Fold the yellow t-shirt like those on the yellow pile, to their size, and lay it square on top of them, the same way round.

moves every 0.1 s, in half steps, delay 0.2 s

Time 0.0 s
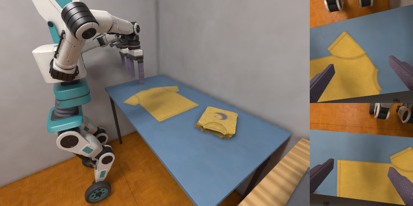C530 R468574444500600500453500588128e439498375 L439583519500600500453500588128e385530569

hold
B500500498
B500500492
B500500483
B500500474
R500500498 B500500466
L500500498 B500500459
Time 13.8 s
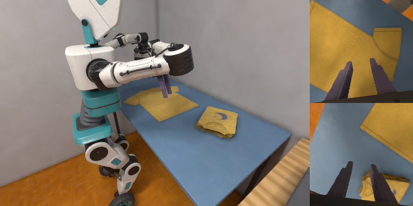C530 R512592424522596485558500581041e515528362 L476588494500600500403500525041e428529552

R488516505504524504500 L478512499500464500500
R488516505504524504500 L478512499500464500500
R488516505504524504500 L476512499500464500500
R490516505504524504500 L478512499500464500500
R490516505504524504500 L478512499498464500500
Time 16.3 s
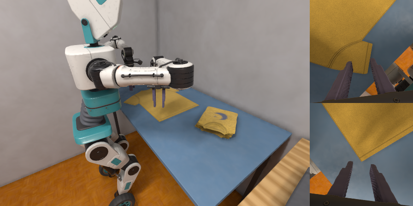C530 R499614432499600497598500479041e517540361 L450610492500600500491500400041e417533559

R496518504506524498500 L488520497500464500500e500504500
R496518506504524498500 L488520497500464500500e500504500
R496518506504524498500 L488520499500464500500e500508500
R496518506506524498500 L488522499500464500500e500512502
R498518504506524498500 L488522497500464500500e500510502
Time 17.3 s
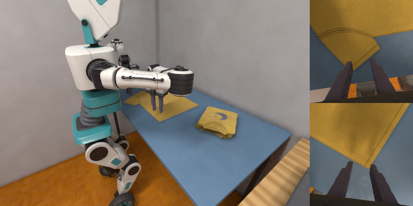C530 R497624435504600505578500437041e517546360 L443622492500600500556500417041e417539560

R498518504504524496500 L492524498500466500500
R498518504504522498500 L492522498500466500500
R500516502502520498500 L494520500500468500500
R500516502502520496500 L494520500500472500500
R500514502502518496500 L496518500500476500500
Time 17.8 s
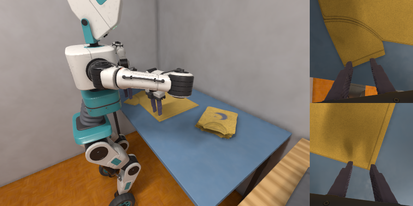C530 R497629436509599507561500421041e517549362 L441629491500600500582500442041e417544561

R500510502502514498500 L496514498500480500500
R500508500500510498500 L498510500500484500500
R500506500500506498500 L498508500500490500500
hold
L500500500500498500500
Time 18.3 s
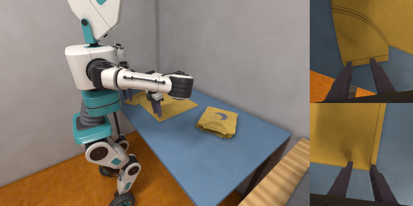C530 R497632436512599507553500415041e518551363 L440632491500600500589500455041e417548561

L500500500
hold
hold
R502506500500502500500 L500506500
R504514500 L500514500
R504518500 L502518502e502502500
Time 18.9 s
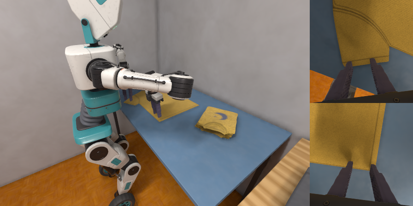C530 R497632436512599507553500415041e518551363 L440632491500600500590500456041e417548561

R504518500 L502520502
R504518500 L502518502500502498500
R504516500 L500516500
L500508500
hold
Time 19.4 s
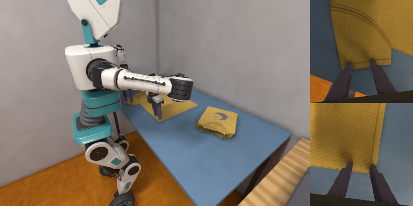C530 R498637436512599507552500415041e517554363 L441637491500600500589500455041e417550560

L500500500
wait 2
R500502500 L500502500
R500504500 L500506500
R500506500 L500506500
R502506500 L500506500
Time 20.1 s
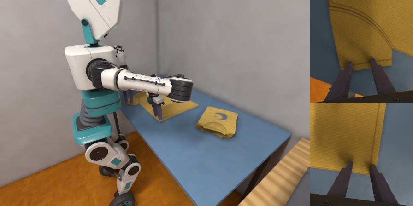C530 R498638436512599507552500415041e517554363 L441638491501600500589499455041e417551560

R502506500 L500506500
R502506500 L500506500
R500506500
R500508500
hold
R500506500
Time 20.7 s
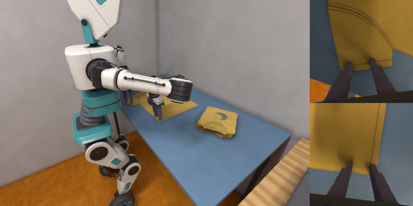C530 R498639436512599507552500415041e517555364 L441639491500600500589500455041e417551560

L500504500
hold
hold
R500506500500500500491 L500504500500500500491
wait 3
R500506500500500500491 L500504500500500500491
hold
R500506498500500502491 L500506502500500500491
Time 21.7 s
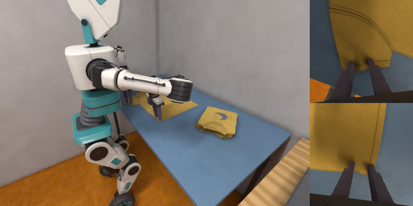C530 R498639436512599507552500415025e517555364 L441639491501600500589499455024e417551560

hold
R500506498500500500493 L500504502500498500493
hold
R500506500500500500497 L500504500500500502497
hold
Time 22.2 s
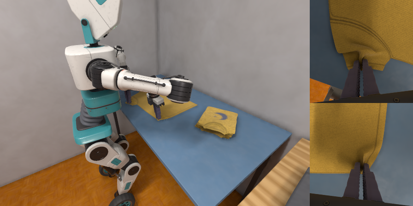C530 R498639436512599507552500415008e517555363 L441639491501600500589499455007e417551560

R500506498500502500497 L500506500
hold
L498504502500500500497
hold
hold
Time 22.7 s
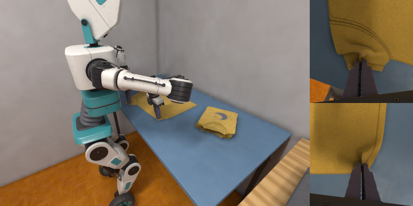C530 R498639436512599507551500414004e517555363 L441639491500600500589500455004e417551560

L500506500
hold
hold
L498504502
hold
L500506500
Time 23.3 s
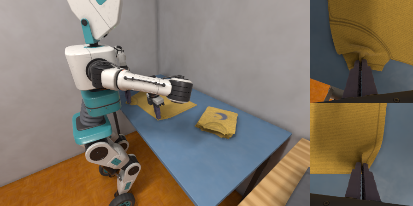C530 R498639436512599507551500414004e517555363 L441639491500600500589499455004e417551560

hold
hold
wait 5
R502504500500500502500 L502502502
R502502500498498504500 L504496502500502502500
R502498502498500504500 L506490504498504502500
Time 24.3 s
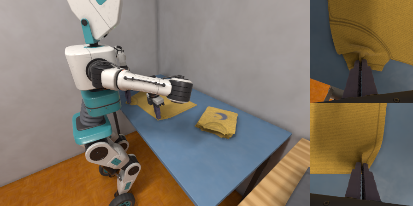C530 R498639436512599507552500414004e517555363 L441639491500600500589500455004e417551560

R504494502498500504500 L510482507498506504500
R506490504496500506500 L514474507498508504500
R506488504496500506500 L516470507496510504500
R506486506496498508500 L518468507496510506500
R506484508494498508500 L520466509496510506500
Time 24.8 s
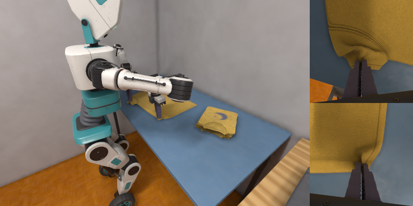C530 R499637437507600504552500414004e518553365 L444633493497600497586501449004e416547561

R506484508494500508500 L522464509496512506500
R506482508496500508500 L522464509496512506500
R508482508495500510500 L524464509496512506500
R508484508493498510500 L524464509496512506500
R508484508494498508500 L523466511496512506500
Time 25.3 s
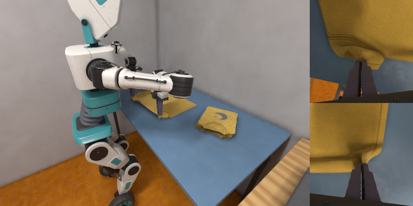C530 R501632439499600499552500415004e519551368 L450623495491599494580503440004e415542561

R507484510496500508500 L525468511496512506500e506478496
R507486510495500510500 L527468511496512506500
R508486508493500510500 L529468514496510506500
R509486511494500508500 L529472516496510506500
R509486511496498508500 L529474518496512506500
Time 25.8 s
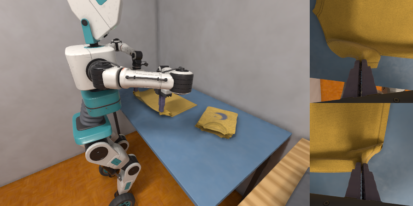C530 R503628442490599494553500415004e520550372 L457614498485598491573505432004e417537560

R512488509496498508500 L529476518496512506500
R514490509494500508500 L531478520496512506500
R513490511493500510500 L533482524496512506500
R515490511495498510500 L535486524496512506500
R515494511496498508500 L535492524496512506500
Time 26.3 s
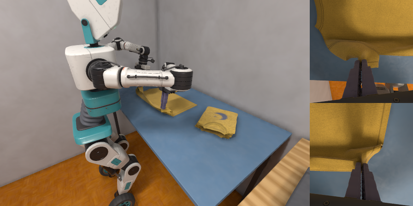C530 R507624445481597488554500416004e520549378 L466607505477597488564506423004e421536558

R515498511494500508500 L537498524496512504500
R515500511494500508500 L537506524496512504500
R517502511496500508500 L535510524498512506500
R515504511496500508500 L533516524498512506500
R516508509496498508500 L533520524496512504500
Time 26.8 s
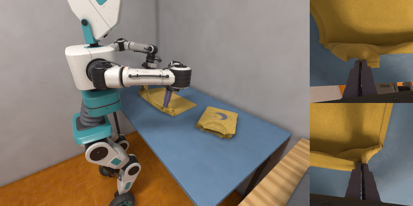C530 R511623448475595483554500416004e521550385 L475607510471595487555506417004e428538554

R514510509494498508500 L531524522496512504500
R514512509494500508500 L529526520496512504500
R514514509496500508500 L529528520496512506500
R514514509496498508500 L527532517496510506500
R512514509494498508500 L525534515498510504500
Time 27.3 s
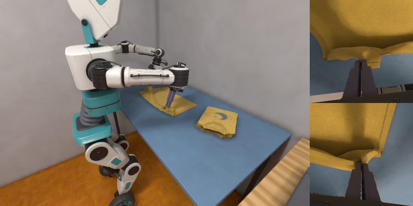C530 R515626450467592478555500416004e520552392 L483614516464592486545504411004e436543548

R510514509494500508500 L523534517498512504500
R510516507496500508500 L523534517496512504500
R512516507496500508500 L523536515496512506500
R510516507496498508500 L521536513496512506500
R508516506496498508500 L519534513498512504500
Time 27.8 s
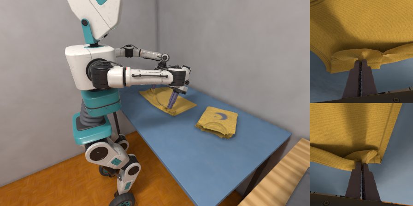C530 R518630452460588473555500417004e518556402 L490623520458590486536502407004e445550539

R508516504494500508500 L517534513498512504500
R508514504494500506500 L517530511498510504500
R506512504496498504500 L514528509498508504500
R504510502498498504500 L512522509498508502500
R504508502498500504500 L508518506
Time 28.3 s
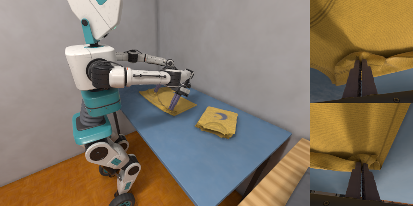C530 R520634454454583469556500417004e515560411 L494632523452587487527501404004e453557525

R502506502 L506512502500504500500
hold
hold
hold
hold
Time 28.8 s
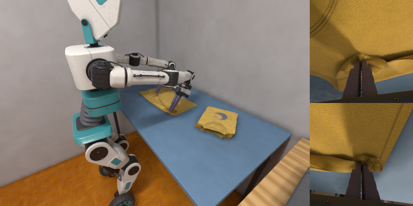C530 R520635454453582468556500417004e513561414 L495634524452587488524500403004e456560518

R500498500500500502500 L500494500500500502500
R498496498 L496488498
R494494498498500504500 L492484496498498504500
R492492498498500504500 L488478497498496504500
R490490495496498506500 L484472493498496506500
R490488493496500506500 L482468491498496508500
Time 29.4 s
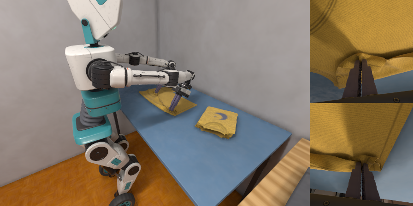C530 R519634454451581467556500417004e513561414 L494631523450585487525500403004e455558521

R488488495496500506500 L481470489496496508500
R488490493496500506500 L479472489498496508500
R488490495496500506500 L476472491498494506500
R486490493496500506500 L477472489496494506500
R486492493496500508500 L477474489496496508500
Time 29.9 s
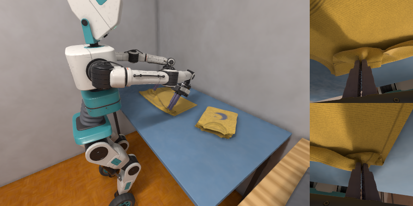C530 R516631452447577464556500417004e513561415 L489624521445582484529500404004e452554529

R488494493498500508500 L477478487498496508500e489484517
R486494493498500506500 L477478487498496508500e487476517
R486492491496500506500e502492498 L475480487498496508500e487476517
R484494491496500506500e504492502 L473482487498496508500e487478521
R486494493496500506500e500494496 L473482487498496506500e487476519
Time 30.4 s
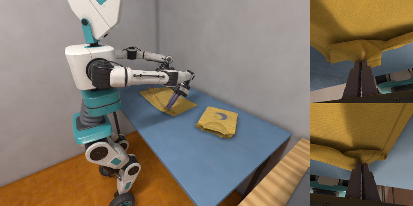C530 R513629450442572462556501417004e513561415 L483617518441578479533500406004e448549534

R484496491496500506500e502498498 L473484485496494506500e487476519
R484496491496500506500e502498498 L473486485496494508500e487484517
R486498493498500506500e502496496 L473488487498496508500
R486498493498500506500e500496494 L471488484498496508500
R484500491496500506500e500498498 L473490485498496506500
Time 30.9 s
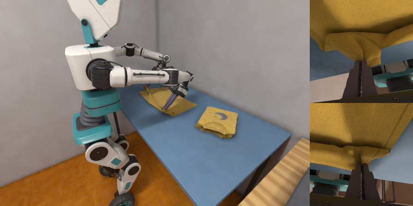C530 R509628448439568459556500417004e514560414 L475613514438574475537500407004e445544539

R486500493e502496500 L477492487498496504500
R490500495498500504500e500496500 L482496491498498504500
R494500496e500494498 L488498493
L492500496
L498498500500498502500
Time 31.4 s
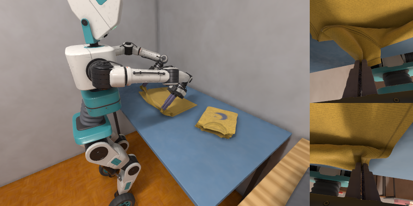C530 R505628446436564458555501417004e514559414 L469611511435571472540500408004e441543543

hold
R500500500 L500500500500500500500
hold
hold
hold
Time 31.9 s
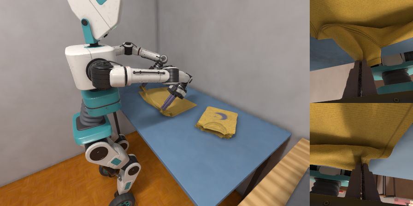C530 R505628446436564458556501417004e514558414 L469611510435570472540500408004e441543543

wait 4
B495500500
B483500500
B473500500
B471500500
B481500500
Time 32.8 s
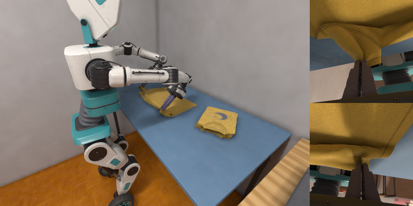C530 R502628444435563458555501417004e508559411 L465611508435570471540500408004e436543540

hold
hold
hold
hold
hold
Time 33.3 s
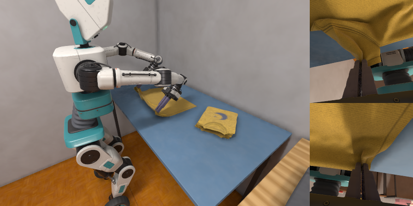C530 R496628441436564458555501417004e504558408 L459611505435570471540500408004e432543538

hold
hold
hold
R498500498502500498500 L494502496502498498500
R496502496504500494500 L489502489504494496500
R496502494507500490500 L483504483506490492500
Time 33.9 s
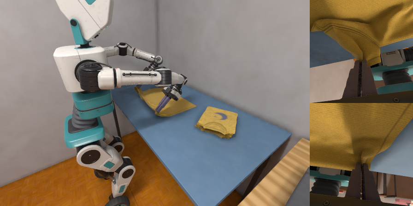C530 R496628441436564458556501417004e505558408 L459611505435571472540500409004e431543538

R492504494509500486500 L477506479509488488500
R490504491511500485500 L469510476513486487500
R491504489513500483500 L465512472515482487500
R491506489513500483500 L465516470513480487500
R488508491513502483500 L467518470513482487500
